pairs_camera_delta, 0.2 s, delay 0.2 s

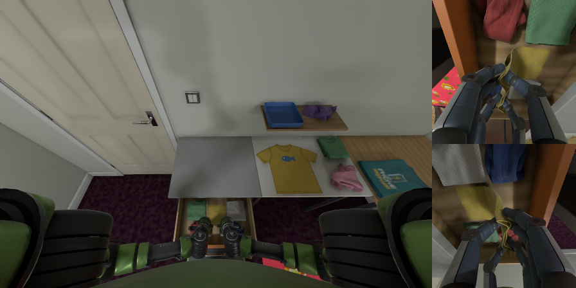R 38 478 828, -14 54 83, 1 84 -54, 0, tips 0 -6 147, 12 6 148, -12 6 148. L -40 480 827, 14 54 83, -2 -84 54, 0, tips 0 6 147, 12 -7 148, -12 -5 148. Base. Head 0 55. Camera 1760, 0 -57 -82

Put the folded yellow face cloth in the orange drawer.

R: position x=+1 y=+19 z=+2 rotation rx=-0.2 ry=+0.0 rz=+0.0 thumb thumb_x=+0 thumb_y=+16 thumb_z=-8 index index_x=+0 index_y=-13 index_z=-6 middle middle_x=+0 middle_y=-13 middle_z=-6 | L: position x=+0 y=+19 z=+2 rotation rx=-0.2 ry=+0.0 rz=+0.1 thumb thumb_x=+0 thumb_y=-18 thumb_z=-9 index index_x=+0 index_y=+14 index_z=-7 middle middle_x=+0 middle_y=+13 middle_z=-6 | base forward=+0 left=+0 turn_left=+0.0
